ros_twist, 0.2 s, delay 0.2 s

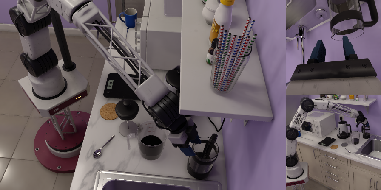R 1004 171 209, 54 23 -81, -38 92 0, 46. Camera 1269 -274 1081, -49 40 -77, 63 78 0

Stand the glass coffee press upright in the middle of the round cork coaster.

twist: {linear: {x: 0.064, y: 0.028, z: -0.091}, angular: {x: 0.00, y: 0.00, z: 0.00}}
gripper: {position: 0.046}
